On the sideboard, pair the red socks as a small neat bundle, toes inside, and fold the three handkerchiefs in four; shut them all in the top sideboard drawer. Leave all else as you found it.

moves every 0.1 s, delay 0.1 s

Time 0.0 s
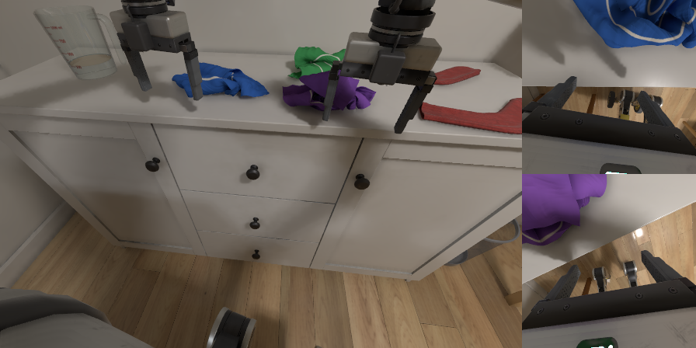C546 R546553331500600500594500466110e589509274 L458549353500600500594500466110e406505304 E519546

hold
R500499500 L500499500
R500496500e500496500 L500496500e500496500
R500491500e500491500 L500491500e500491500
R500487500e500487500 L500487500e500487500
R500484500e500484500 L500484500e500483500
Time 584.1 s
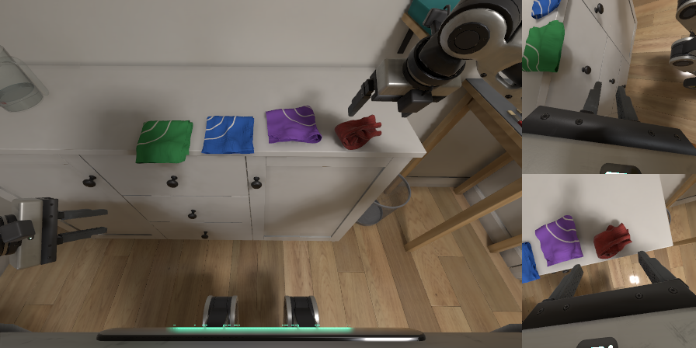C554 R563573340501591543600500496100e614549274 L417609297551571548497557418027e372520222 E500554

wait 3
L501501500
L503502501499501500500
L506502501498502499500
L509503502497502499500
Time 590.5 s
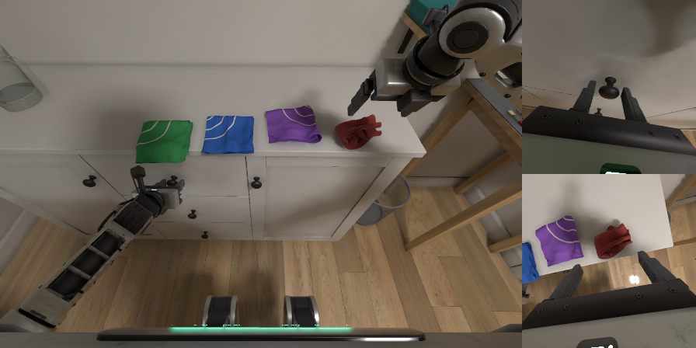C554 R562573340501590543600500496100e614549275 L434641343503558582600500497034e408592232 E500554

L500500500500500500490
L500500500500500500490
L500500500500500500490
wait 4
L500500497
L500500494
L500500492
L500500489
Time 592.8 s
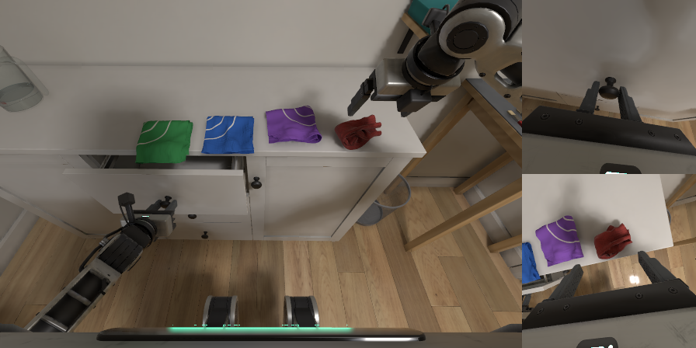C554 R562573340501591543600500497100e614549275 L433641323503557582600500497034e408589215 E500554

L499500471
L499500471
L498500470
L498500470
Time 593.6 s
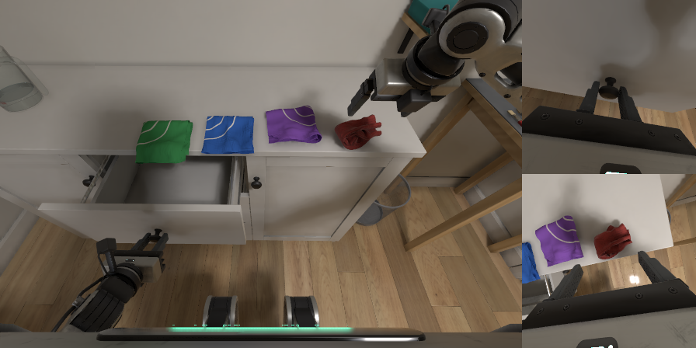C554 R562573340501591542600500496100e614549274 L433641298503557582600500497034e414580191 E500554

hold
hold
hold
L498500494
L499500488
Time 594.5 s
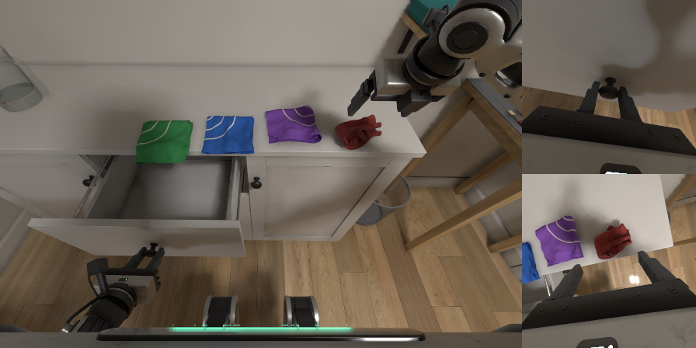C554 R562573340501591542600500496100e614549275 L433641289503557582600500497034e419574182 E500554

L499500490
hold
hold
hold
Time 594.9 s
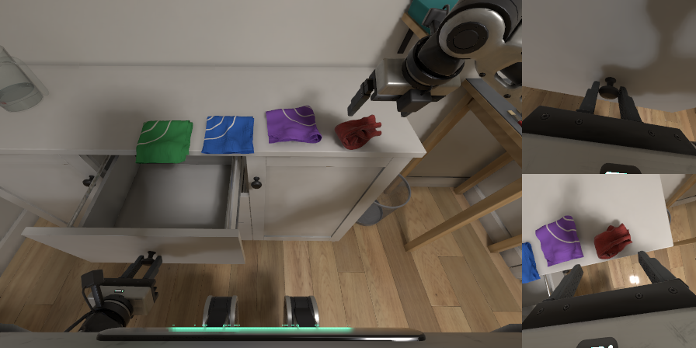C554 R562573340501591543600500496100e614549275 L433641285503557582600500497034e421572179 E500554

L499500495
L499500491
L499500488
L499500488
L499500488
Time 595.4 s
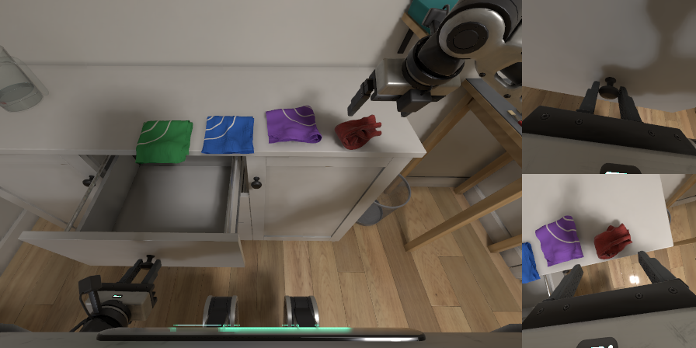C554 R562573340501591543600500496100e614549275 L432641282503557582600500497034e423570177 E500554

L499500489
L499500493
hold
hold
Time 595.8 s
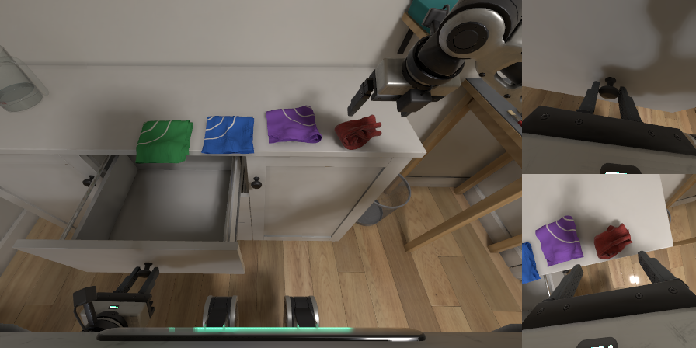C554 R562573340501590543600500496100e614549275 L432641278503557582600500497034e426568174 E500554

L499500500500500500504
hold
L499500500500500500522
hold
hold
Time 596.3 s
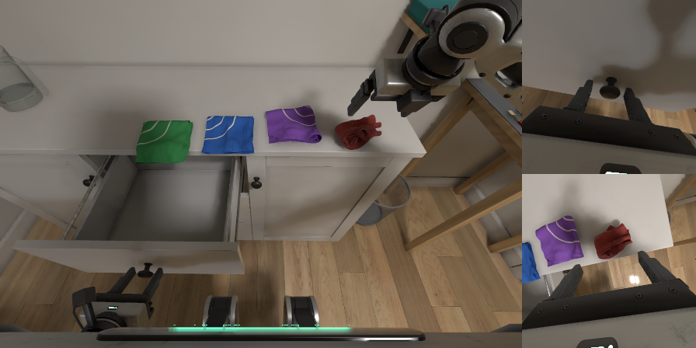C554 R562573340501590543600500496100e614549275 L432641278503557582600500497056e426568174 E500554

L501500500
L501499500
L500493497
L499486494502500500503
L499483492
L499484492502500500500
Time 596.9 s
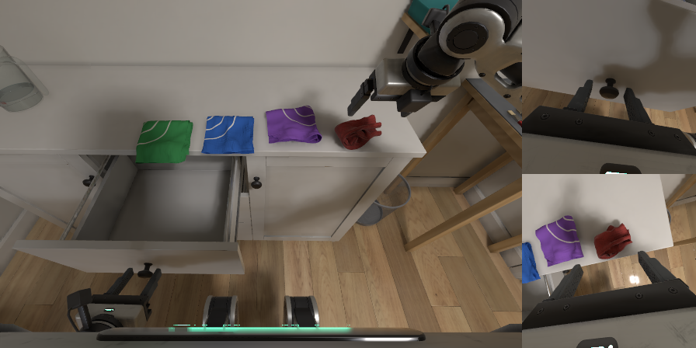C554 R562573340501591543600500496100e614549275 L432638277503556583600500497059e426565173 E500554

L499490495
L499496499501500500500
hold
L500500500
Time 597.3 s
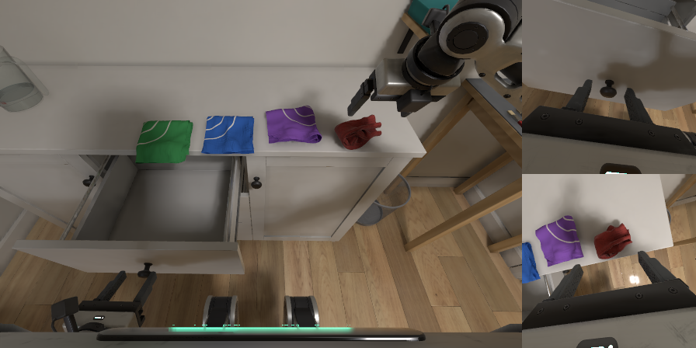C554 R562573340501590543600500496100e614549275 L432633275503555584600500497059e427561170 E500554

hold
R500495500e500493501 L500495500e500495500
R500487500e500485501 L500487500e499487500
R500480500e500481501 L500481500e499481500
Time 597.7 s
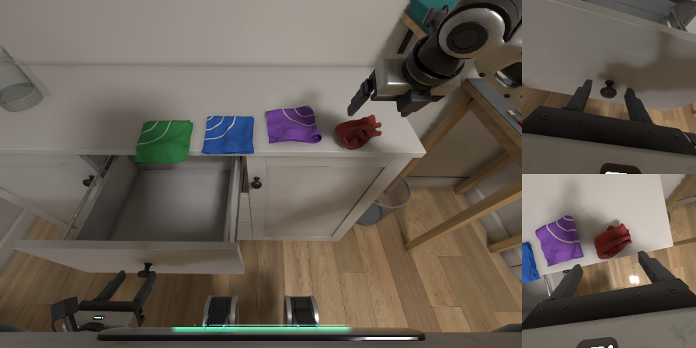C554 R562572340501591542600500497100e614549275 L432633275503554584600500497059e427561170 E500554

R500481500e499481500 L500481500e500480500
R500486500e500484500 L500486500e501485501
L500494500
hold
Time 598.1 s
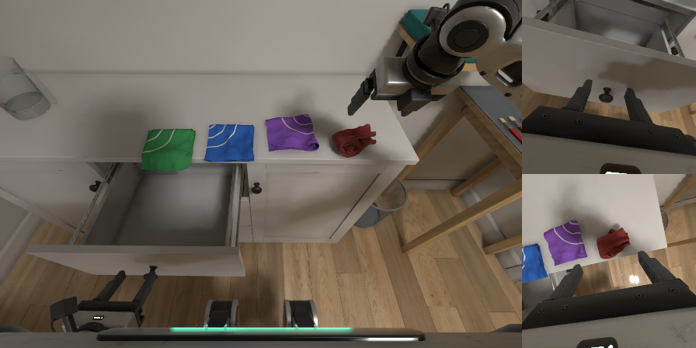C554 R562572340501590543600500496100e614549275 L432633275503555584600500497059e427561170 E500554

hold
hold
hold
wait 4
Le495498501
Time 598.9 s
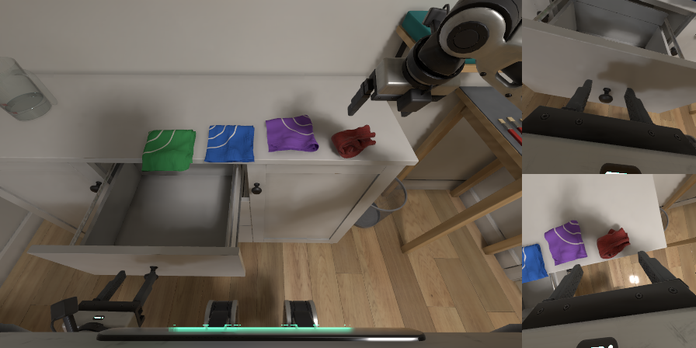C554 R562572340501590543600500496100e614549275 L432633275503554584600500497059e427561170 E500554

hold
Le493499502
hold
Le489498502
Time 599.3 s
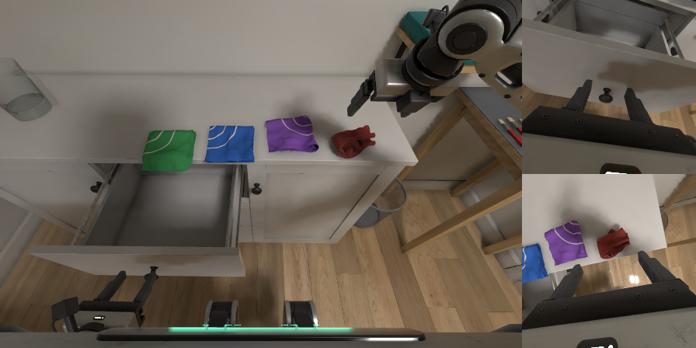C554 R562573340501590543600500497100e614549275 L432633275503554584600500497059e425561170 E500554

Le483497504
Le478496506
Le473495509
Le466494514
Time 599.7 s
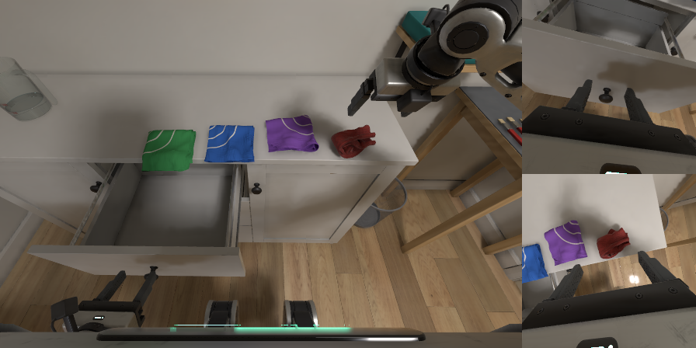C554 R563573340501590543600500496100e614549275 L432633275503555584600500497059e419560172 E500554

Le462493519
Le461494523
Le462495527
L501500500e464495529
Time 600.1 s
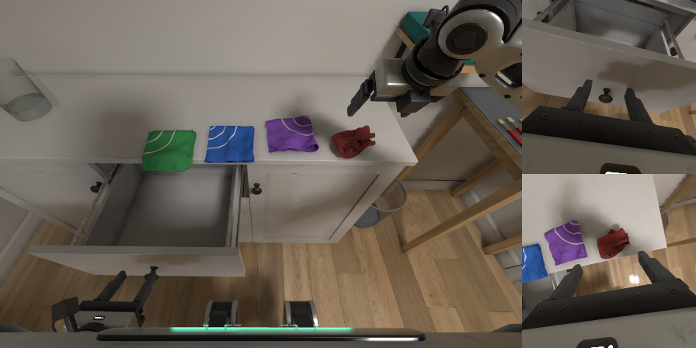C554 R562573340501590543600500497100e614549275 L432633275503554584600500497059e404557180 E500554

Le468496531
Le471497532
Le474497533
Le478498533
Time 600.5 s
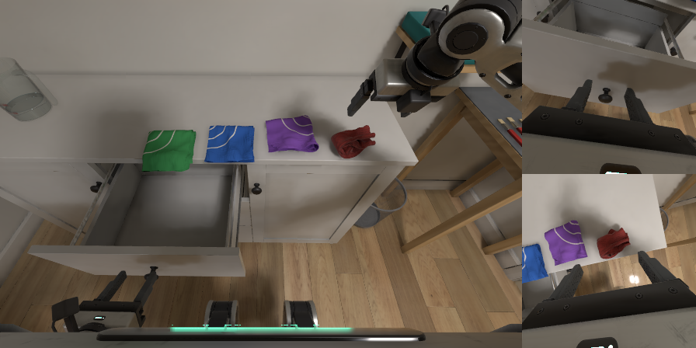C554 R562573340501590543600500496100e614549275 L432633275503554584600500497059e390555193 E500554

Le481498532
Le484499531
Le487499529
Le490500527
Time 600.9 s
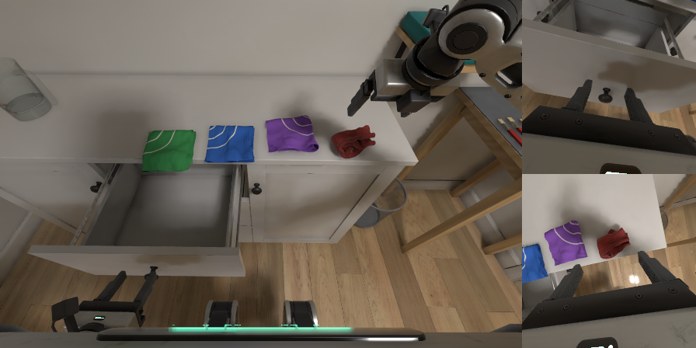C554 R562573340501590543600500496100e614549275 L432633275503554584600500497059e381555207 E500554

L500499500500500500497e491499525
L499488500501502500500e490490521
L498474500502503500500e487478520
L499467499502504500500
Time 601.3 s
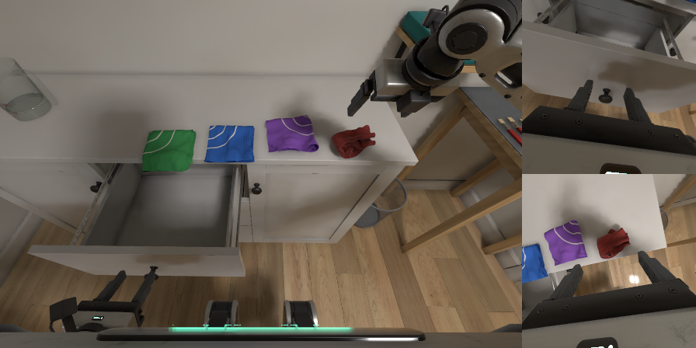C554 R563573340501591543600500496100e614549275 L431631275503554584600500496056e377553217 E500554

L499466500502504500500
L498466500502504499500
L498467501503503499500
L499477508502500495500
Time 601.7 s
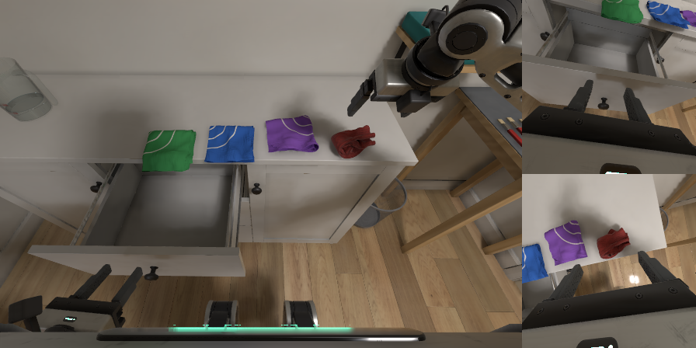C554 R562573340501590543600500496100e614549275 L431617275509552585600500490056e372540227 E500554

L500487516501497489497
L501492521500495486500
L501493522499494486500
L501494522499494486500
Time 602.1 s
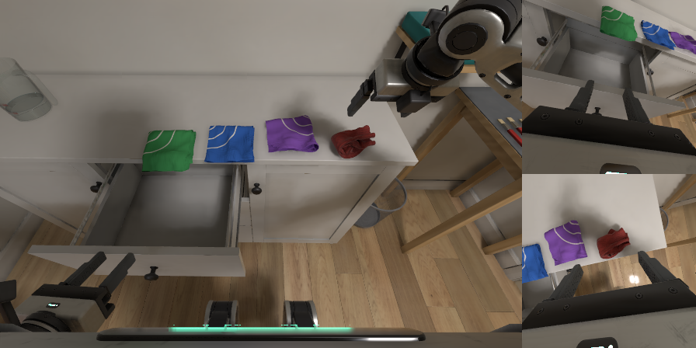C554 R562573340501590543600500496100e614549275 L431609280513549586599487493053e371533234 E500554

L500494522500494486497
L500493522500494486500
L500493522500495486500
L501495520499494486500
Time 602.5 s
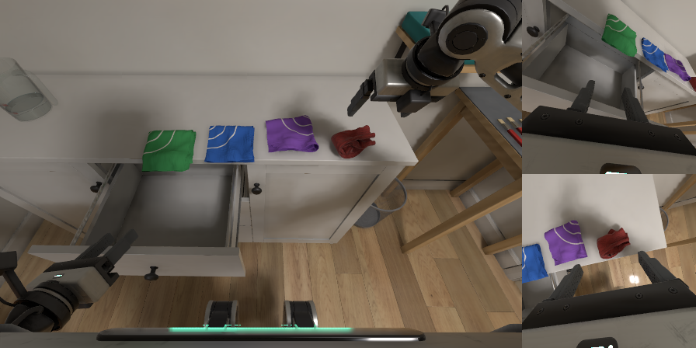C554 R562573340501590543600500496100e614549275 L431607290515547587594466502050e371531236 E500554

L500498517498493486500
L500498516498492486500
L500498516498492485497
L501498516498493485500
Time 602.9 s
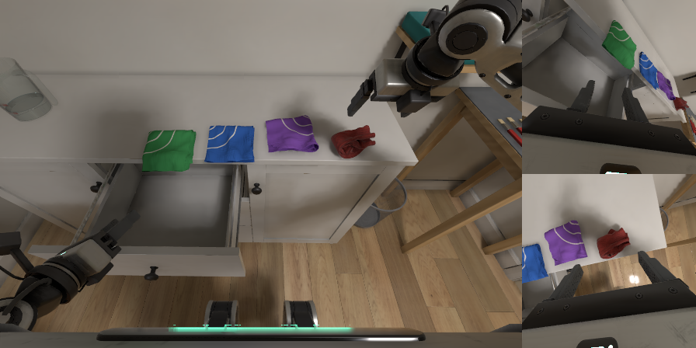C554 R562573340501590543600500496100e614549275 L431605298516546588584448512050e371531237 E500554

L501499516498493485500
L500499516498492485500
L500498516498492486500
L500498514498493487500
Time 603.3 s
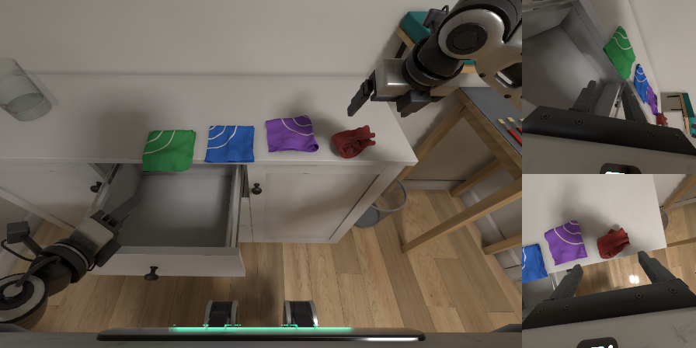C554 R562573340501590543600500496100e614549275 L431605305516545588568431523047e371534236 E500554

L502499513498495488500e501510493
L501500513498495488500e504518484
L500502513498493487500e505525477
L500503515499493487497e508530478
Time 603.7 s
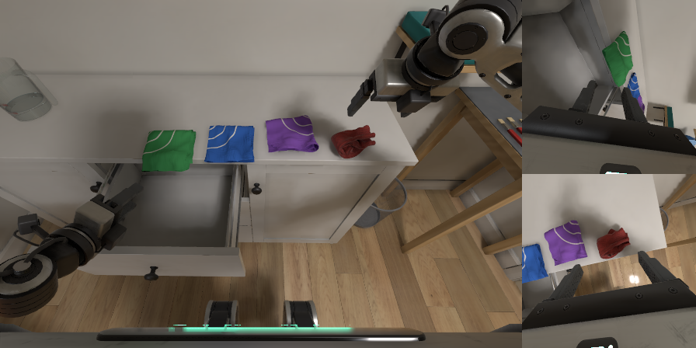C554 R562573340501591543600500496100e614549274 L432604311517545588552420531047e372539232 E500554

L502504516500493486500e511534480
L502504516500493486500e513534482
L502504516499493486500e514532487
L502504516499493486500e514529491
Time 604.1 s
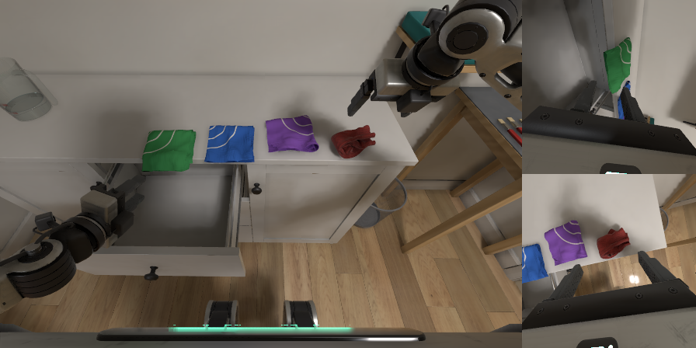C554 R563573340501590543600500496100e614549275 L432606317516543589530412537044e376553223 E500554

L502504516499494486500e515528493
L502504513499495488500e514523495
L501502507500497493500e508513498
hold
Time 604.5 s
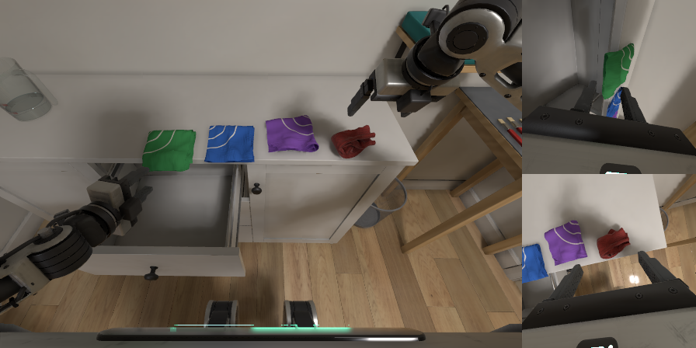C554 R562573340501590543600500496100e614549275 L433608324516541590509409540044e382564220 E500554

hold
hold
L502503505505498500508e517521490
L504506511510496499516e537541481
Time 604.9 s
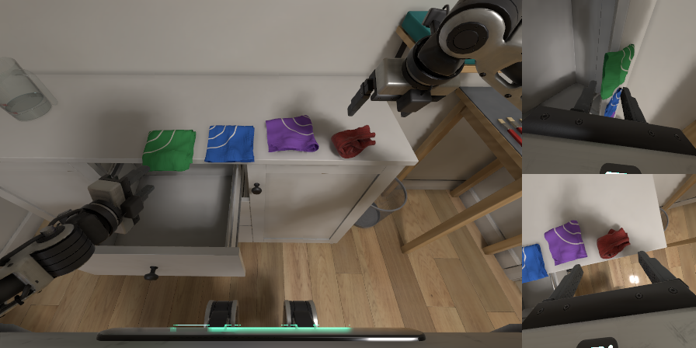C554 R562573340501590543600500496100e614549275 L433607324516540590507409540044e383565220 E500554

L505508514511495498500e550548478
L505507513510496499500e553543483
L504505513507497500500e536528495
L502503513e515513507
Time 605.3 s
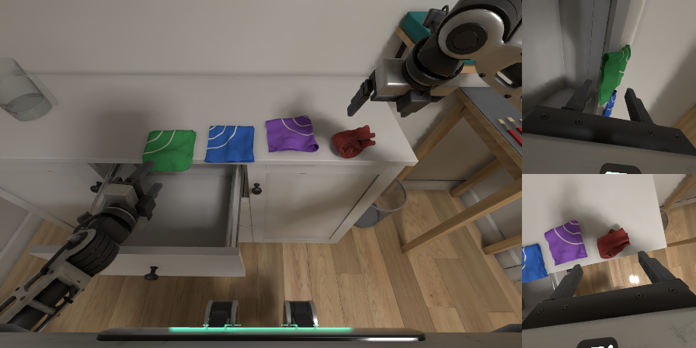C554 R562573340501590543600500496100e614549275 L435610330511527596503404526060e401583212 E500554

L501502514e504507512
L501502514e502506513
L502501514e502505513
L502501514e502505513
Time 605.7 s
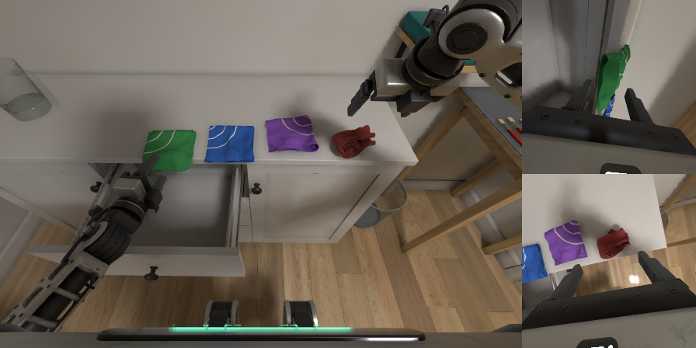C554 R562573340501591543600500496100e614549275 L436611336510524597503403524060e406588216 E500554

L501502514e503505513
L501502513e503505511
hold
L500500502
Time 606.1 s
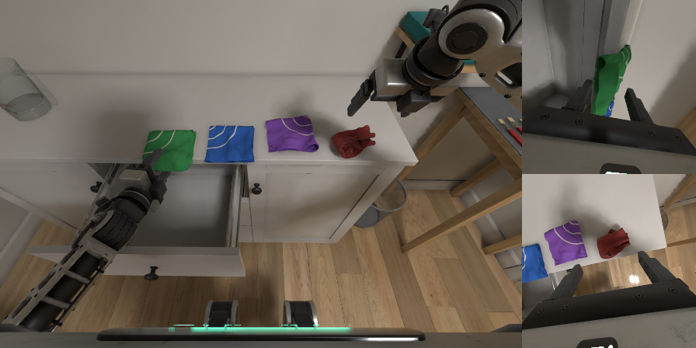C554 R562573340501590543600500496100e614549275 L437612342510524597503403524060e407590221 E500554

hold
hold
L500500500500500500490
hold
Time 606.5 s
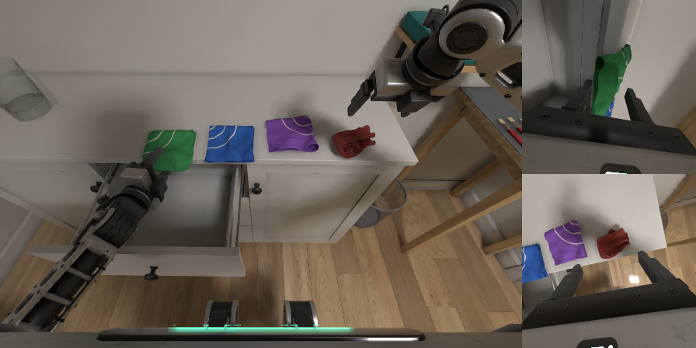C554 R562573340501590543600500496100e614549275 L437612342510524597503403524059e407590222 E500554

hold
hold
L500500500500500500491
hold
hold
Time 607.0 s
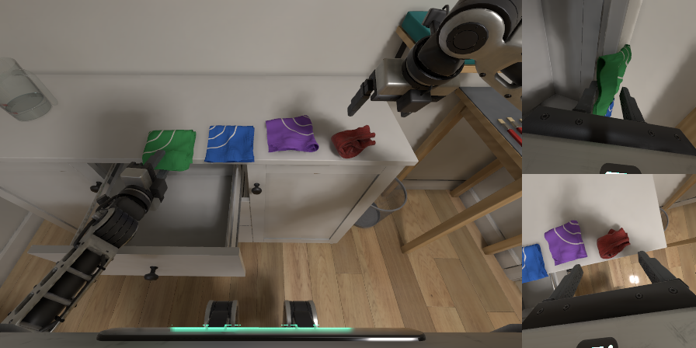C554 R562573340501590543600500496100e614549275 L437612342510524597503403524041e407590222 E500554

hold
L500499501500500500490
hold
hold
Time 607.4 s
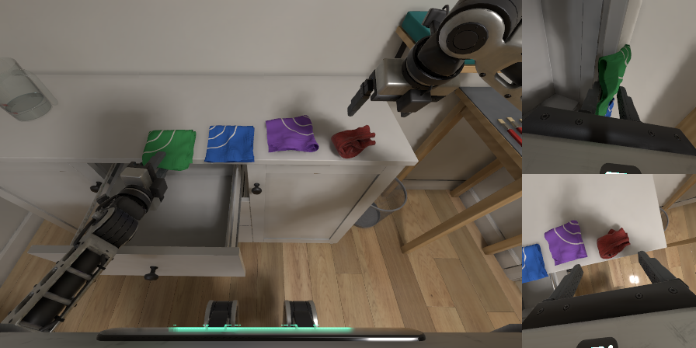C554 R562573340501590543600500496100e614549275 L437612342510524597503403524031e407590222 E500554

hold
L500500500500500500490
L500499500
hold
hold
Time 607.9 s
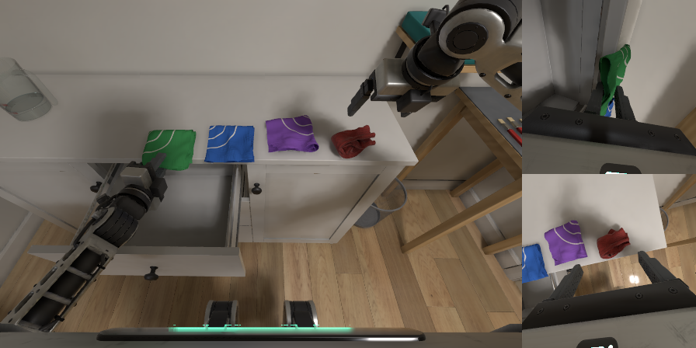C554 R562573340501590543600500496100e614549275 L437612342510524597503403524021e407590222 E500554

L500500500500500500491
hold
L500500500500500500488
hold
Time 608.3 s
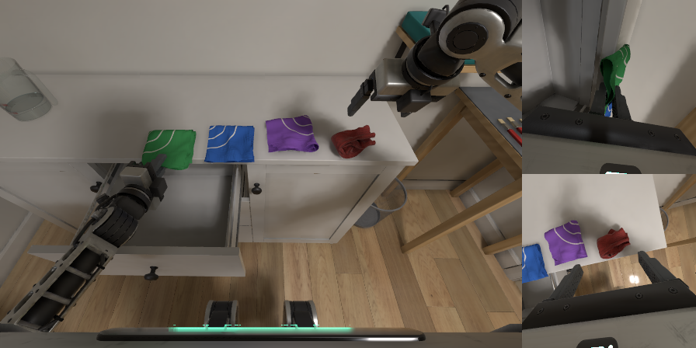C554 R562573340501590543600500496100e614549275 L437611342510524597503403524012e407590222 E500554

hold
L500500500
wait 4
L500494501495500500500
L500488501490500500500
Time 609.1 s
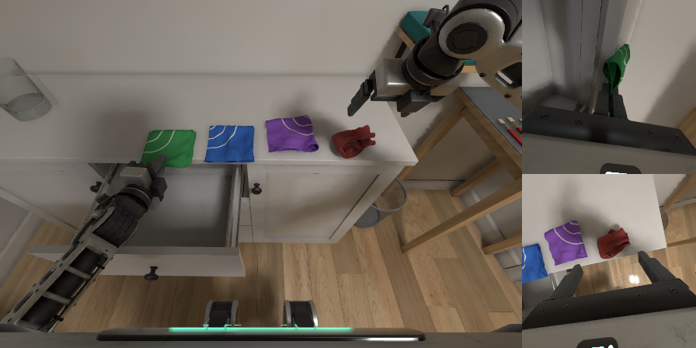C554 R562573340501590543600500496100e614549275 L437611342510524597503403524004e407590222 E500554

L500485500488500501500
L500486500487500501500
L500486500487500501500
L500486500487501501500e478476526
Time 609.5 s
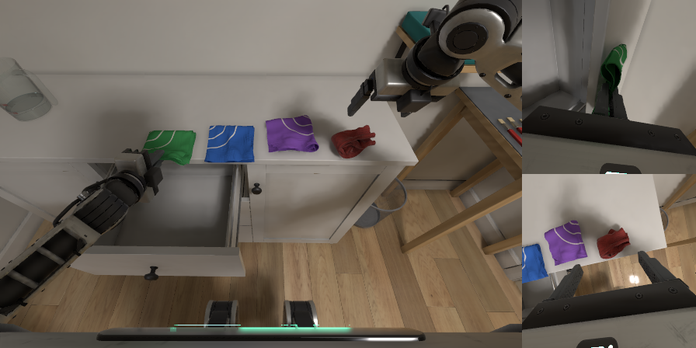C554 R562573340501590543600500496100e614549275 L437606343509540591504408539004e393581231 E500554

L500486499487501502500e481477524
L499485498487501502500e485478523
L499484498487501501500
L499484498487501501500
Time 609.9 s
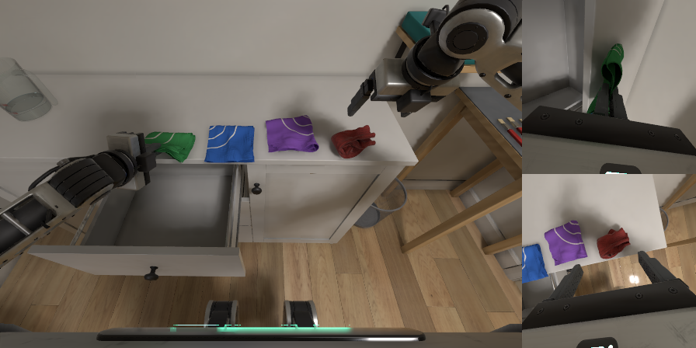C554 R562573340501590543600500496100e614549275 L437600342509556582507417556004e386571242 E500554

L499484498487501501500
L499484497487501501500
L499484497487502501500
L499485497487502502500
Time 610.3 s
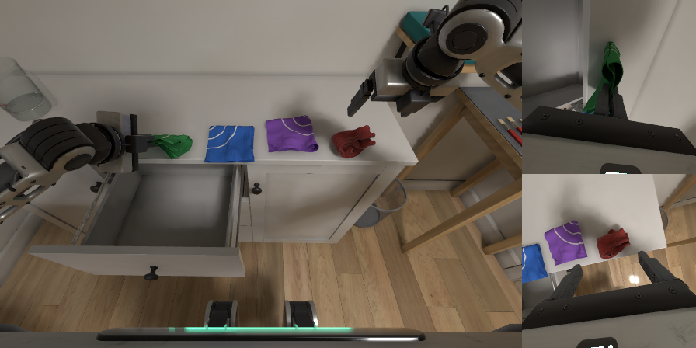C554 R562573340501590543600500496100e614549275 L436593341509571570509430570004e383566250 E500554

L497490496489506504500
L495495494491510505500
L493497493492511506500
L493497493492511507500
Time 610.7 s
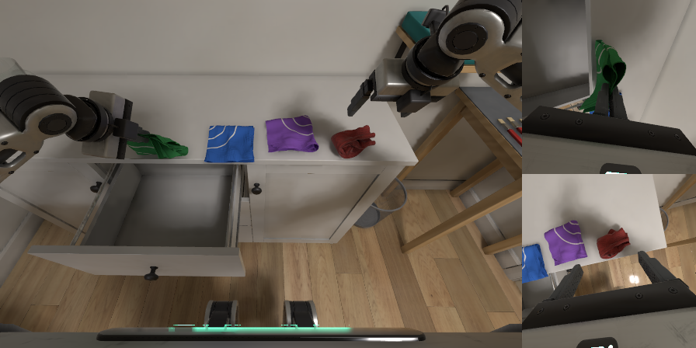C554 R562573340501590543600500496100e614549275 L435588339510582557519443580004e383562256 E500554

L494498493491512507500
L494497492491512507500
L493497492492511507500
L493497493492511507500
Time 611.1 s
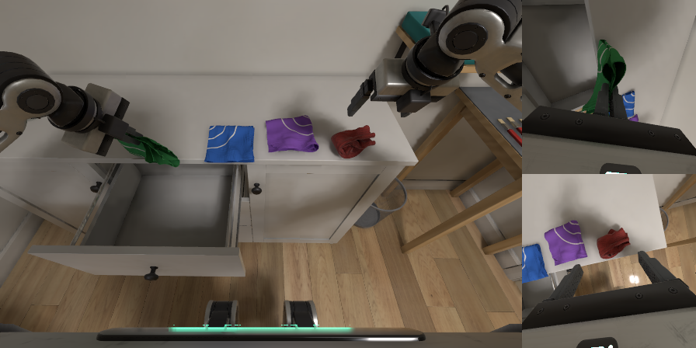C554 R562573340501590543600500496100e614549275 L432587336510589544538455581004e382558259 E500554

L494498493491512506500
L494498493491512506500
L493497493492512507500
L493497493492512507500
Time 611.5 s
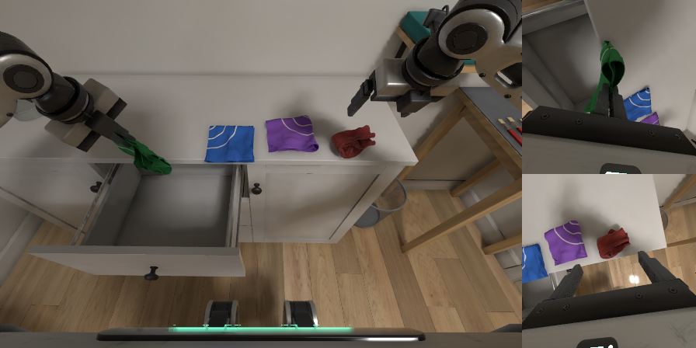C554 R562573340501590543600500496100e614549275 L429586333508595531556470577004e382556262 E500554

L494497492492511507500
L494498493492511507500
L493502494493512506500
L493506495495513505500
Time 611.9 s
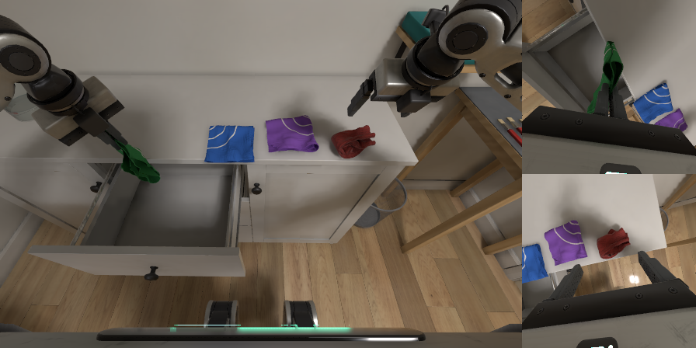C554 R562573340501590543600500496100e614549275 L426585330502598520571485569004e383554265 E500554

L492507495496513505500
L492507495496513505500
L493507496496513505500
L493508496496513505500
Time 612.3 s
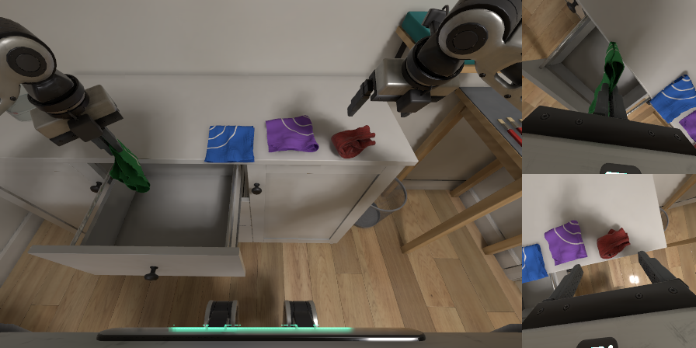C554 R562573340501590543600500496100e614549275 L423587328498599513583495555004e383553265 E500554

L493508495496513505500
L492507495496513505500
L492507495496513505500
L492507496496513505500
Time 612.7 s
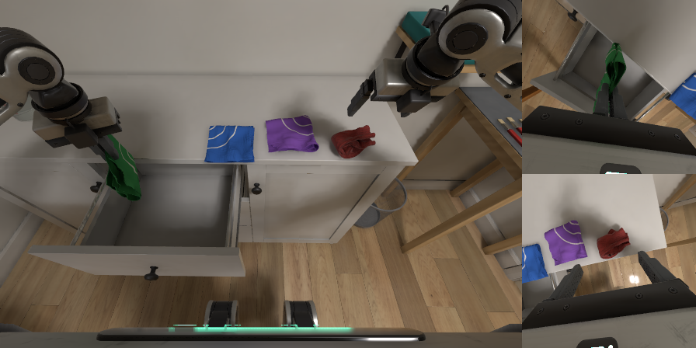C554 R562573340501590543600500496100e614549275 L420591326493599508592504538004e382553265 E500554

L493508496496513505500
L493508495496513505500
L493507495496513505500
L493507495495513505500
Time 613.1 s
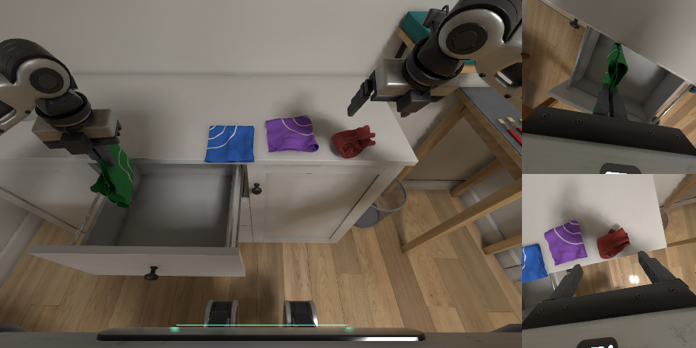C554 R562573340501590543600500496100e614549275 L417594324486599504597513519004e382552264 E500554

L493507496496513505500
L493509496496512504500
L493517497497508504500
L493526499499503503500
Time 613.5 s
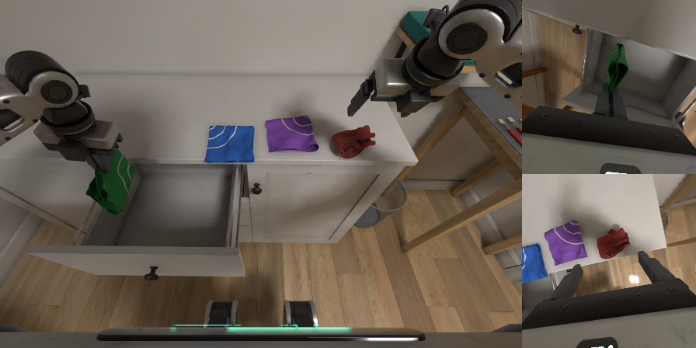C554 R562573340501590543600500496100e614549275 L414597322480598501598520499004e382552264 E500554

L494530500501500503500
L495530500501500503500
L495530500500500503500
L494530500500500503500
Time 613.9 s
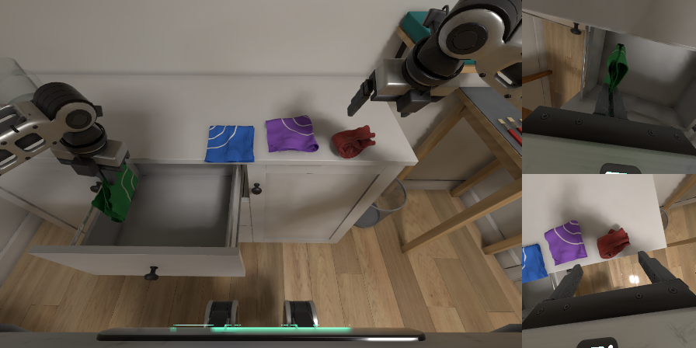C554 R562573340501590543600500496100e614549275 L411609322475597501597525497004e382555263 E500554

L494530500500500503500
L494530500500500503500
L495530501500500503500
L495528501
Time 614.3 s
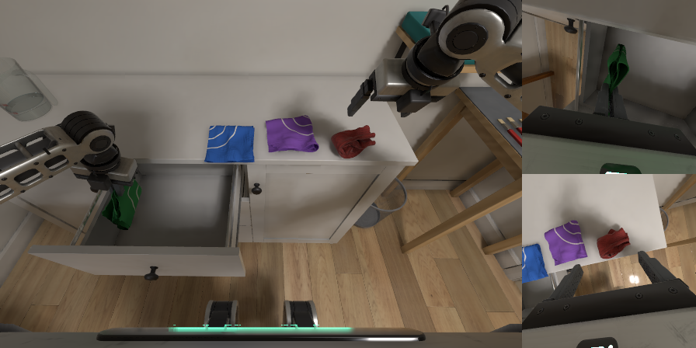C554 R562573340501590543600500496100e614549275 L408622322471596501596529497004e384560262 E500554

L497517500501501502500
hold
L500500500500500500500
hold
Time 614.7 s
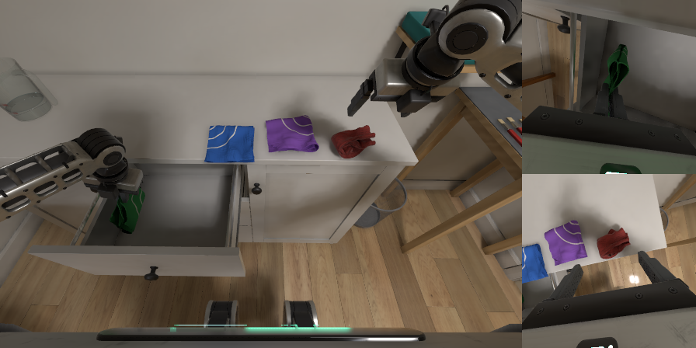C554 R562573340501590543600500496100e614549275 L407630322469595502595531497004e386562262 E500554

hold
hold
hold
hold
